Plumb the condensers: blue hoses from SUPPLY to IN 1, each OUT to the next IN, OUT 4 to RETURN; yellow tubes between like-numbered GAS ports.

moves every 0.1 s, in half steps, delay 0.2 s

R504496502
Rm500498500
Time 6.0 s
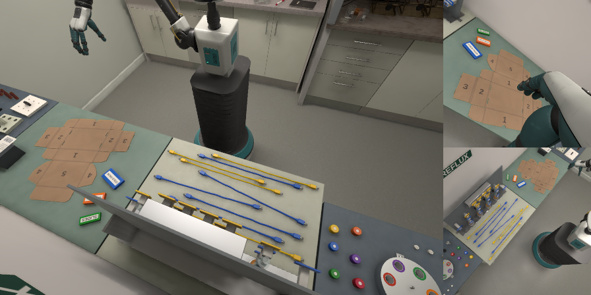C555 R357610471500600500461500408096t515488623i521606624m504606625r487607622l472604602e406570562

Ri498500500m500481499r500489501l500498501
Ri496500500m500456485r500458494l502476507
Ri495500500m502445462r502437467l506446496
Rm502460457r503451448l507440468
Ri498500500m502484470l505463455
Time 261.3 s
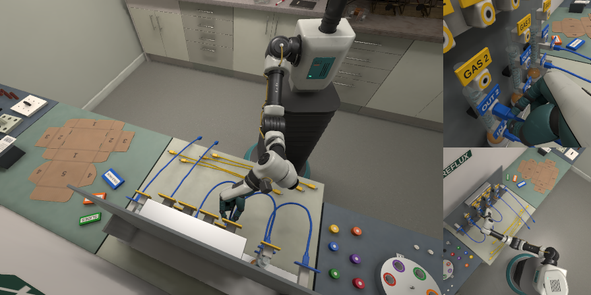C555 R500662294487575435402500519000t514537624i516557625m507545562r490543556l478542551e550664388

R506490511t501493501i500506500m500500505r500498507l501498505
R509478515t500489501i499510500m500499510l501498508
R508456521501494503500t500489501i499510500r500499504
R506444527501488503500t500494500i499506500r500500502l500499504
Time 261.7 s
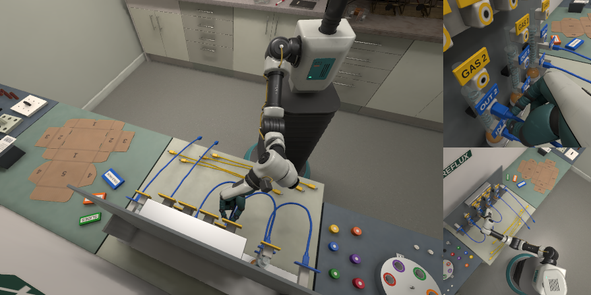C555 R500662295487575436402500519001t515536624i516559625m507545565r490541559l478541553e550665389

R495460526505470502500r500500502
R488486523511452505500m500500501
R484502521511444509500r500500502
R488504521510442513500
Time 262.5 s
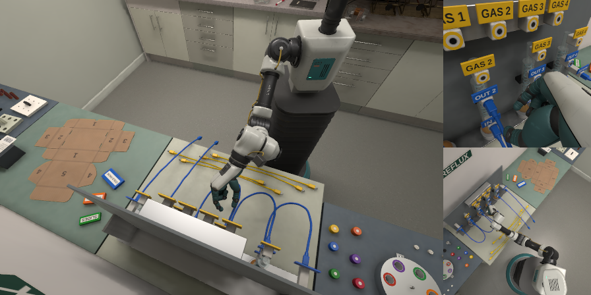C555 R499655304512582444406490466015t515526624i515568625m507544574r490541565l479539560e535671398

R504510526511442516500
R504512530511444516500
R507514534511444516500
R508516536511446516500
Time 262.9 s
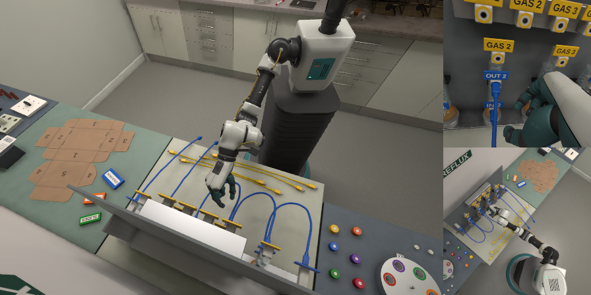C555 R499658309523588459431485429015t515526624i515568625m507544574r490541565l479539560e520672407

R507516534510452513500
R505512528507462510500
R505506519504476506500
R503502512503486503500
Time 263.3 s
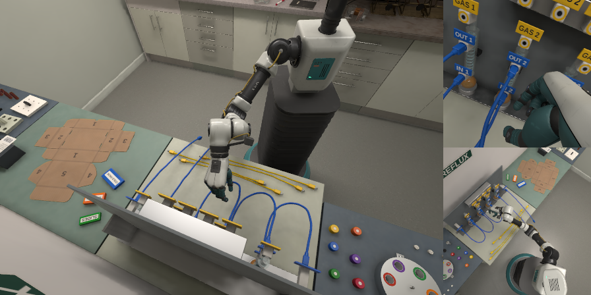C555 R500663317525594475465485407015t515526624i515568625m507544574r490541565l479539560e508669415

hold
R501498503502498501500
hold
hold
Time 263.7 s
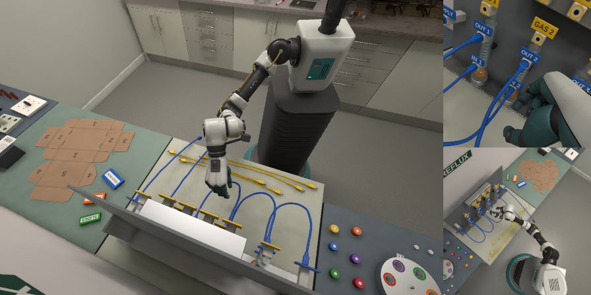C555 R500664320525595481478486403015t515526624i515568625m507544574r490541565l479539560e505668418

B500500499
B502500491
B505499476
B508498459
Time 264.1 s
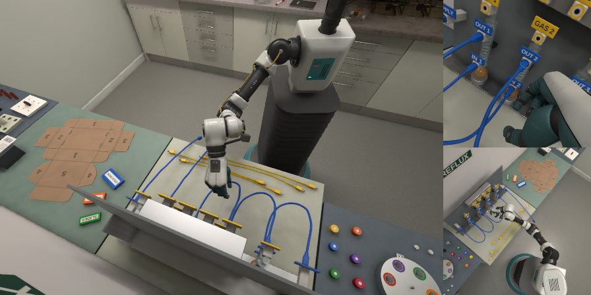C555 R500664320525595481478487403015t515526624i515568625m507544574r490541565l479539560e505668417

B511497445
B512497435
B513497433
B512497436
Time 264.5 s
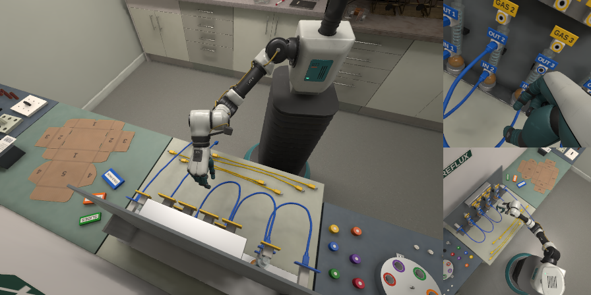C555 R481664331522595478465487407015t515526624i515568625m507544574r490541565l479539560e500668425

B511497443
B508498456
B506499471
hold
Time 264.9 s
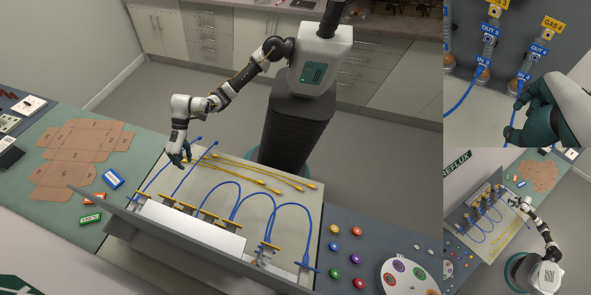C555 R457664351518595475449487415015t515526624i515568625m507544574r490541565l479539560e493668441

hold
hold
hold
hold
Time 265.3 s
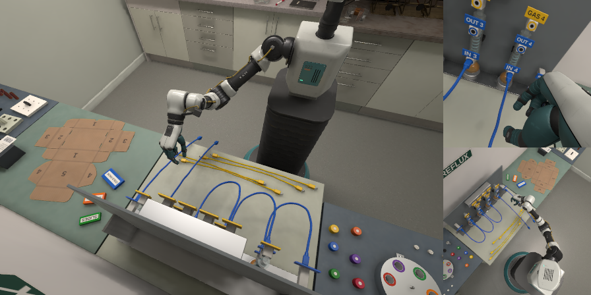C555 R454664355517595474446487417015t515526624i515568625m507544574r490541565l479539560e492668445

R504498502500498500500
R507502510501492503500
R512510518503482503500
R519522532506468507500
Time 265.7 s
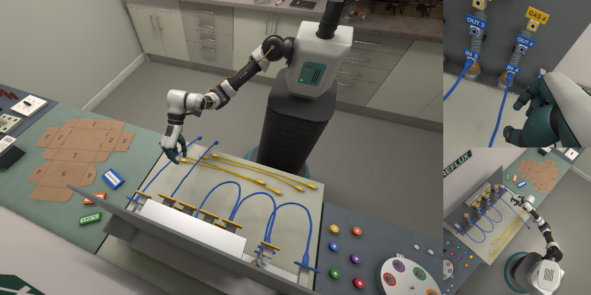C555 R454664355517595474447487416015t515526624i515568625m507544574r490541565l479539560e492668445

R524530544508454508500
R530536555508446508500
R535538559508442508500
R539540565508440508500
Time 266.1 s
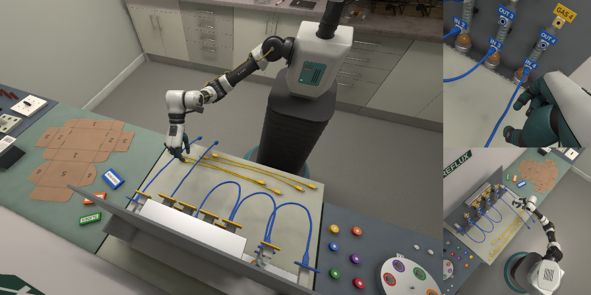C555 R458671363518597484472489405015t515526624i515568625m507544574r490541565l479539560e488666455

R542540569508438508500
R544540570507438505500
R544542570505438504500
R543544571505438504500
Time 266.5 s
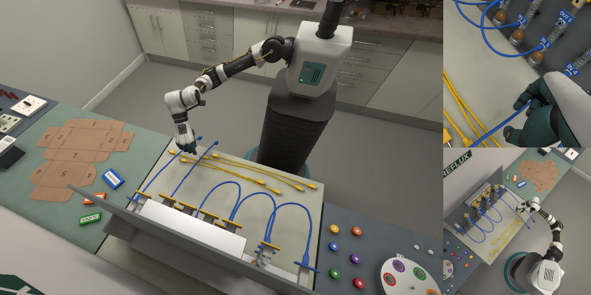C555 R466680377516599497516494401015t515526624i515568625m507544574r490541565l479539560e483658471

R540544572505438504500
R539544570503438503500
R537546569501438503500
R535548570501438503500
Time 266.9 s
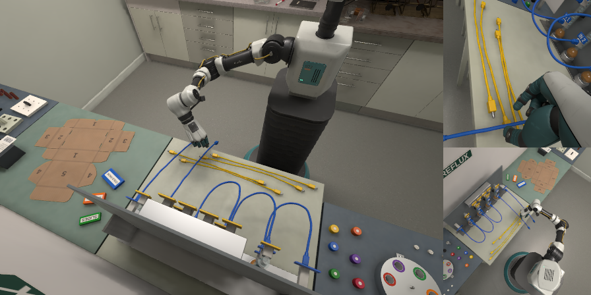C555 R474690393512599506558498419015t515526624i515568625m507544574r490541565l479539560e482651480

R532548567502440501500
R526540555500448500500
R522532545500458500500
R515520531500472500500
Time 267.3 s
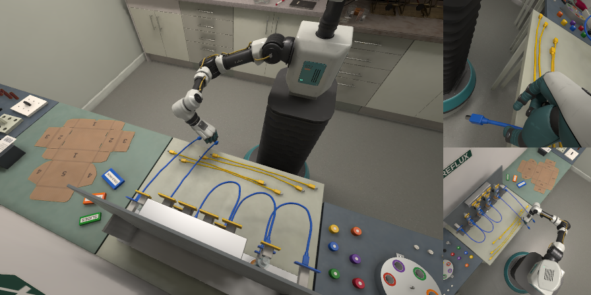C555 R481701407506599511588500452015t515526624i515568625m507544574r490541566l479539560e482651484

R510510517500484500500
hold
R502498501
hold
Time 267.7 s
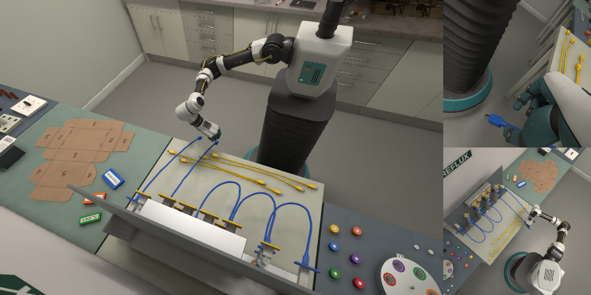C555 R483705413504599511595499469015t515526624i515568625m507544574r490541566l479539560e484653486

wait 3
R507512505501508498500
R510530511500514496500
R512544516501514494500
R513548515500512496500
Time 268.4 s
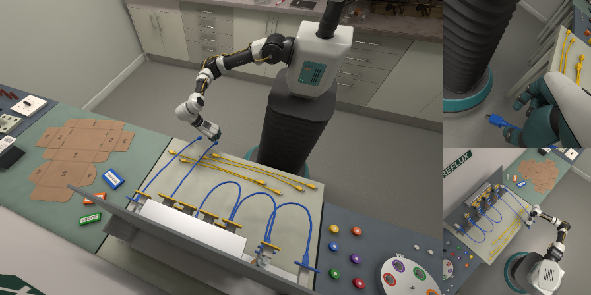C555 R483706413505599511594499467015t515526624i515568625m507544574r490541566l479539560e484653486

R507540505499508497500
R502530496
R500518489
R500512489t500501500i500499500
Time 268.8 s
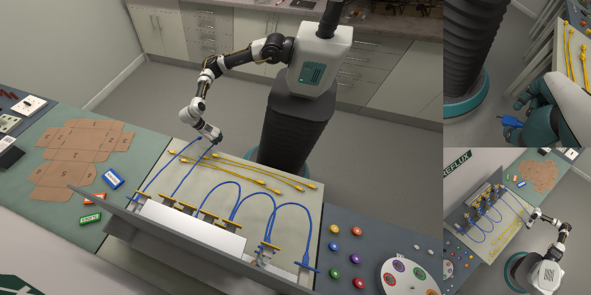C555 R485716416510599511591496458015t515526624i515568625m507544574r490541566l479539560e486655489

R499506493t501506499i501494499m500500499l500500499
R499502497t500505500i500495500m499500500l501500500
R502500501t500504500i500496500
R504500502t499503500i500497500
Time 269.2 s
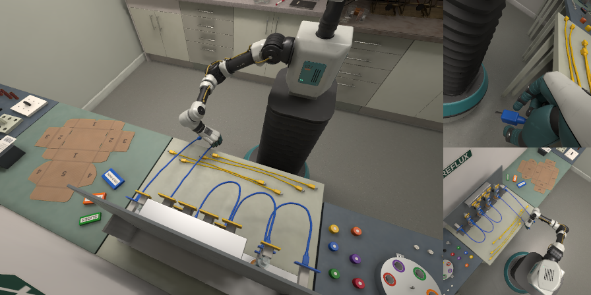C555 R485720414510599510591495458012t515528624i515567625m507544574r490541566l479539559e489662487

Rt500504500i501496500
Ri500496500
R502496501t500501500i500499500
Rt501511496i501489496m500500499r500500499l500501499
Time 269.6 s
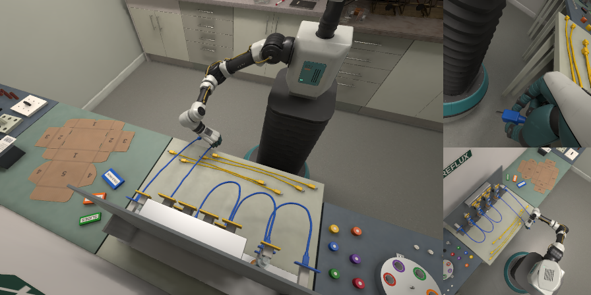C555 R485721414510599510591495458005t515532624i516562625m506544574r490541566l479539559e489662487

R502494501t503522491i504478491m500500497r500500497l500500497
R502478501t503529487i505473487
R503456499t503527488m500500497r500500497l500500497
R504432491500504500500t503527488i504472486m500500497r500500497
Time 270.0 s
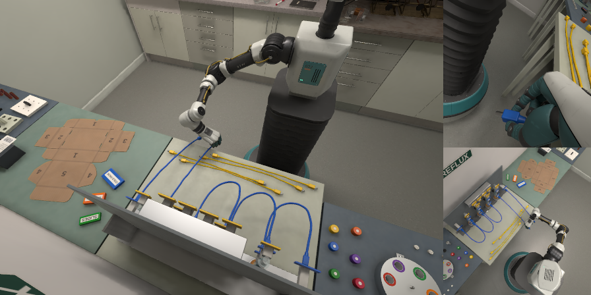C555 R485720414510599510591495458002t515534624i516560625m506544573r490541564l479539558e489662487

R505418478500512500500m500500497l501501498
R507422450500528500500m500500497r499500497l501501498
R512432424503544499500
R513440407502554496500t504528488m500500497r500501497l500500498
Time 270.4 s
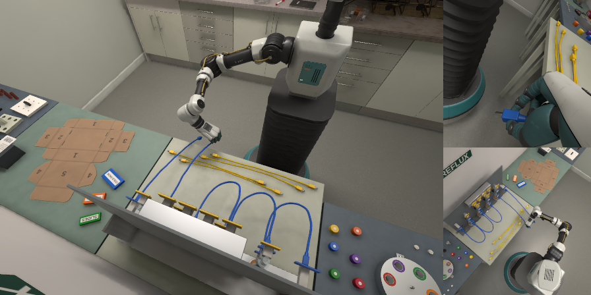C555 R485708412510599510589496455001t515535623i517560625m506544569r491540561l479539555e483650489

R515442397502560495500
R513442396501562492500m500500497r500501498l500501498
R512442398500562491500
R509442401498562490500m500501498r499501499l500501499
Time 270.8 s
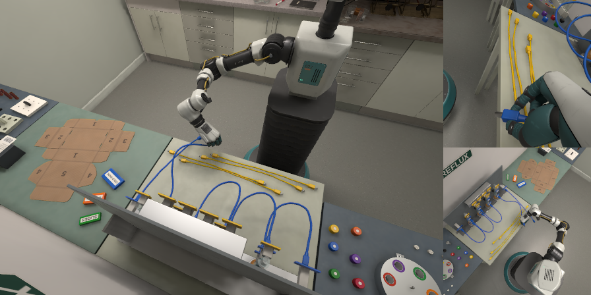C555 R487695393515599507566495425001t515535624i517560625m506544566r490541558l479540553e484656482

R507444405496562489500
R505444408495560487500
R503446414493560486500
R500450421493560486500
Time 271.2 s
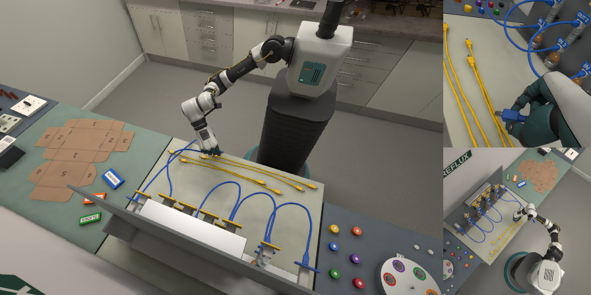C555 R489683371524597497525491404002t516535624i517560625m506545563r490542556l478541551e490669466

R498452425491560485500
R495456432491558485500
R494460438489558484500
R491464446489558484500
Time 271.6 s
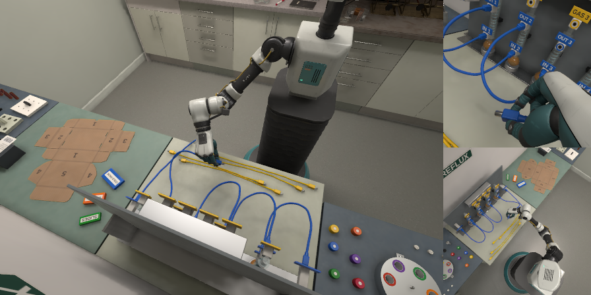C555 R489672353530593479480485403002t516535624i517560625m506545563r490542556l478541551e502679447

R491468452490558483500
R488474458492558483500
R486480461491558485500
R485486465493560486500
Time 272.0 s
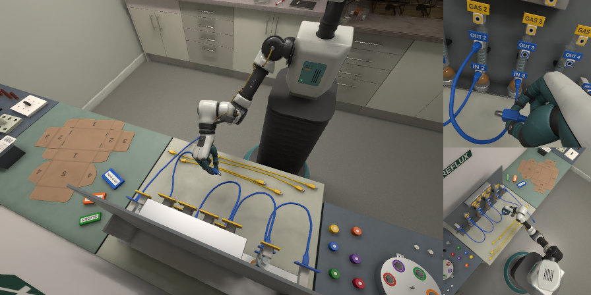C555 R487664340529587460440484422002t516535624i517560625m506545563r490542556l478541551e515682430

R484492467495562487500
R483496469496562489500
R482502470496560489500
R482506470498560490500
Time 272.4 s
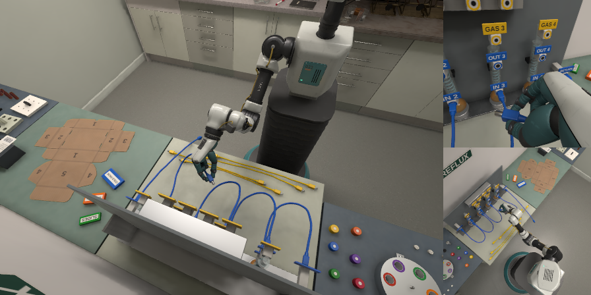C555 R483661331518581444411490456002t516535624i517560625m506545563r490542556l478541551e530681416

R484506467499562493500
R487504466498562495500
R489504465497560497500
R486500461496552498500
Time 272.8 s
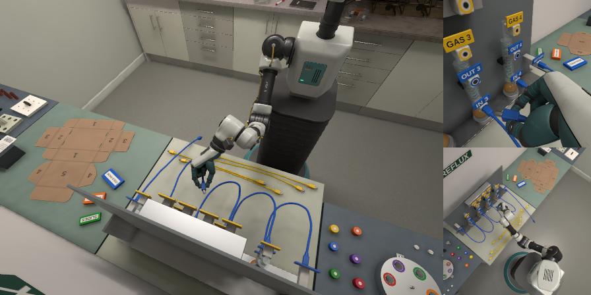C555 R478662324497579439400497500002t516535624i517560625m506545563r490542556l478541551e540675405

R485498460496542500500
R485498460496526500500
R486498461
R488496468
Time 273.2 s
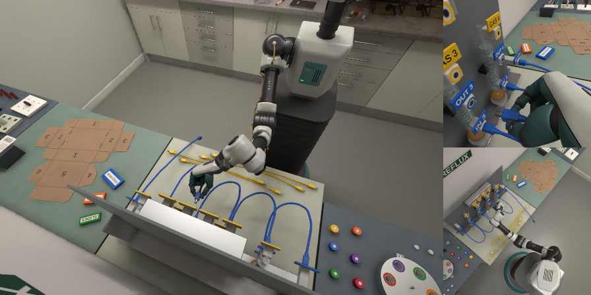C555 R474663315476578442407499537002t516535624i517560625m506545563r490542556l478541551e542664396

R493496477
R498496490
R501496498
hold
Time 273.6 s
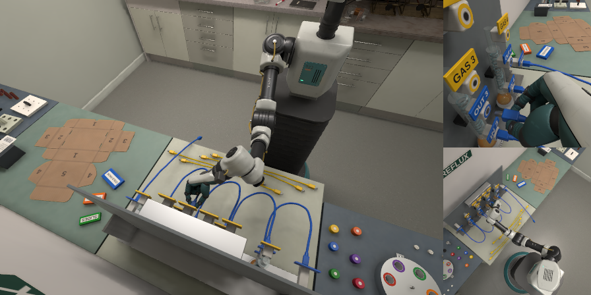C555 R471663308474577442409500541002t516535624i517560625m506545563r490542556l478541551e540657392

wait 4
R503494503
hold
hold
hold
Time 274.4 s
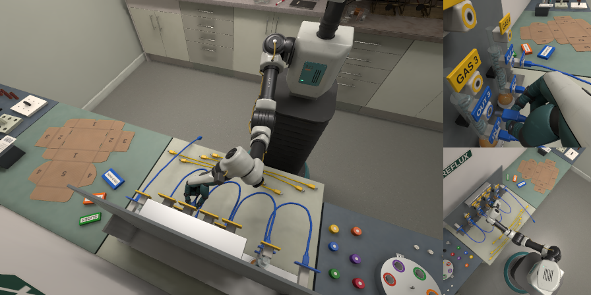C555 R470663308474577442409500541002t516535624i517560625m506545563r490542556l478541551e540656392

R500496491504506500500
R498496484507510499500
R498494484504508500500
R499498488
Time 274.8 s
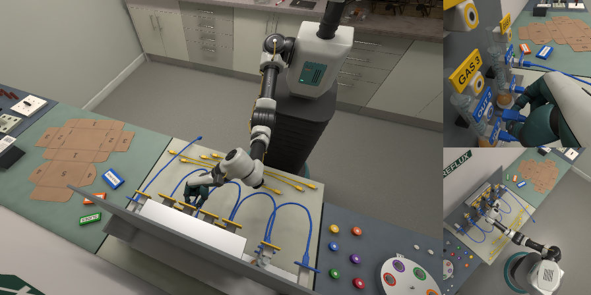C555 R470663306472578444410499544002t516535624i517560625m506545563r490542556l478541551e539655391

hold
hold
R500496500500500500500
hold
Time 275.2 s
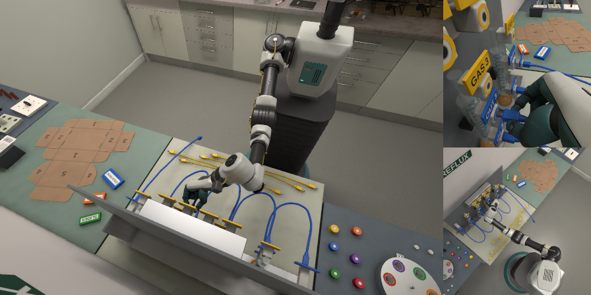C555 R469663305471579446411499546002t515536624i517560625m506545563r490542556l478541551e538649389

hold
hold
R502498495
R502498490500502500500
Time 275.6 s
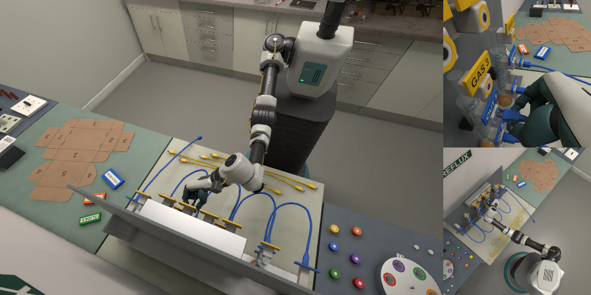C555 R469663304471579446411499546002t514536623i517560625m506545563r490542556l478541551e538648388

R502498486
R503498484
R503498484
R503496484
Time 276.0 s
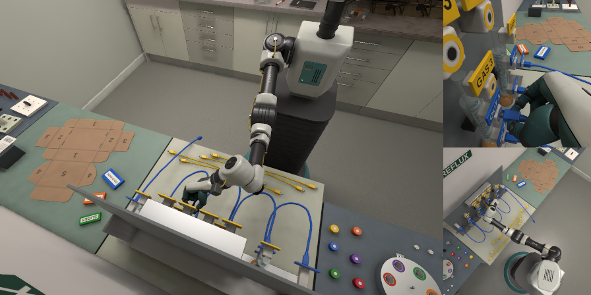C555 R469663303470579447412499547002t513536623i517560625m506545563r490542556l478541551e538645387

R505498485
hold
Rt508526488r500501499
R503498488
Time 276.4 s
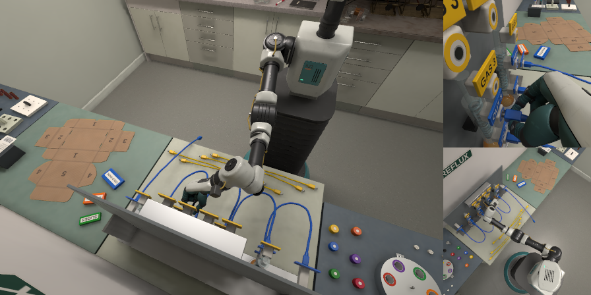C555 R469663302470580447412499548001t512537623i516561625m506545563r490542556l478541551e537642387

hold
hold
R503498493t509527487i506467484
R501498498t507522491i504473489
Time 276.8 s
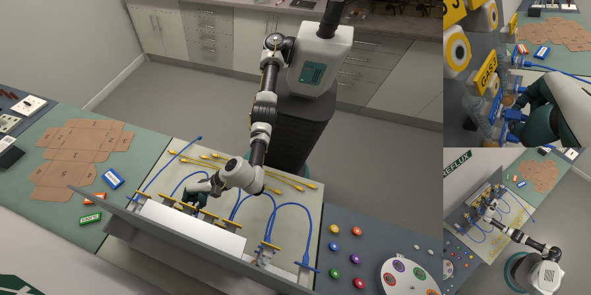C555 R469663302470580447412499548001t513538623i516562625m506545563r490543556l478541551e537642387

R501498498t502508497i502491497
R502498501t499499500i501501500
R502498505497490501500t499497500i500503500
R503498512495480502500t499496500i500504500
